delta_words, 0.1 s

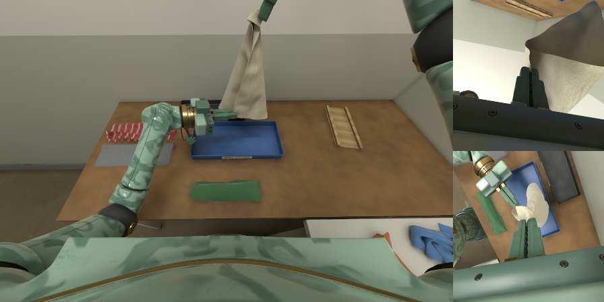R 77 107 395, -32 94 5, 17 0 99, 2. L 18 340 347, 95 18 26, -27 0 96, 2. Base. Head 0 58. Camera 546, 0 85 53, 100 0 0

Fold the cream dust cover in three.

R down 1 tipaway 0 close 1 L left 1 tipleft 1 close 2 B500500500 E500500
